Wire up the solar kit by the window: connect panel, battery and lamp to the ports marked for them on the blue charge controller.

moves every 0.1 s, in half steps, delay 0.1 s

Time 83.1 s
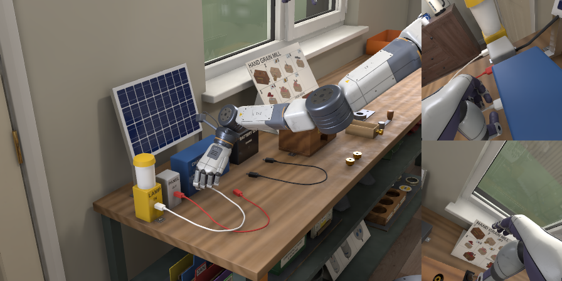C525 R572570678500600500426500568096t515488623i521606624m504606625r487607622l472604602e666531696 L488689574486598513551496586008t518470607i518437608m506456574r490460566l479461559e570618539

L502496498
L506482495
L513470493500502502500
L535470487505510508500
L559480482509520511500e523466401
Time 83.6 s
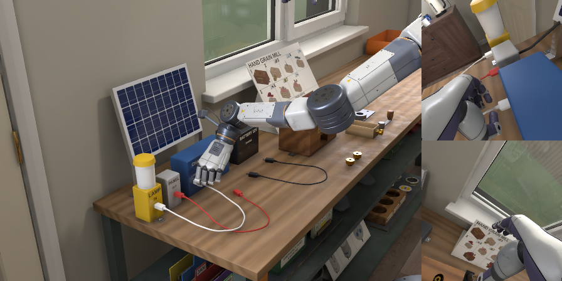C525 R572570678500600500426500568096t515488623i521606624m504606625r487607622l472604602e666531696 L490685573484598514552496586008t518469606i518437608m506456574r490460566l479461559e571617536

L571494481511528515500
L575508483512530517500
L573520487514532517500
L567524492514530517500
L560526494511528515500
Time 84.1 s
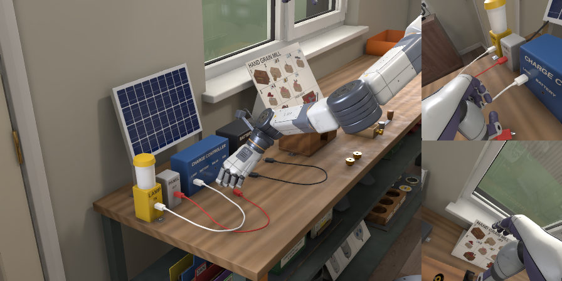C525 R572570678500600500426500568096t515488623i521606624m504606625r487607622l472604602e666531696 L510686570475592530573498568008t518469606i518437608m506456574r490460566l479461559e579605509

L550526495511524513500
L536520495509518509500
L522514498505512506500
L510508499502506504500
hold
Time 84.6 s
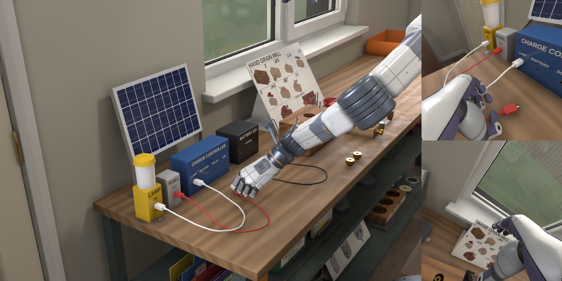C525 R572570678500600500426500568096t515488623i521606624m504606625r487607622l472604602e666531696 L518691569473588539583500556008t518469606i518437608m506456574r490460566l479461559e582602504

hold
hold
L495514507
L489530515
L492536517
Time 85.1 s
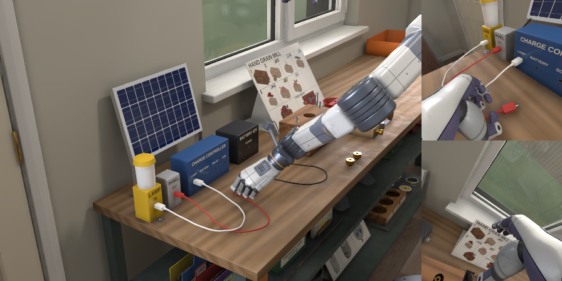C525 R572570678500600500426500568096t515488623i521606624m504606625r487607622l472604602e666531696 L518692570473588540583500556008t518469606i518437608m506456574r490460566l479461559e582603504

L493532511
L496526504
L498520502
L500510502
hold
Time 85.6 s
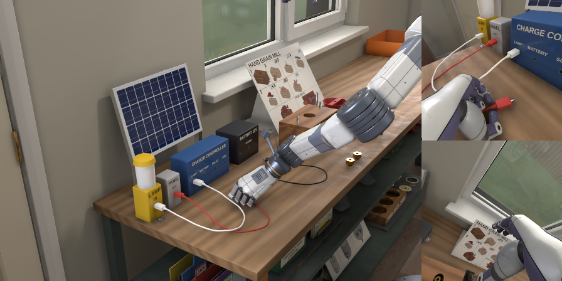C525 R572570678500600500426500568096t515488623i521606624m504606625r487607622l472604602e666531696 L516699572473588540583500556008t518469606i518437608m506456574r490460566l479461559e583611508

L500504500
hold
Lt500496501i501505501
hold
Li500505500
Lt499498500i500505500
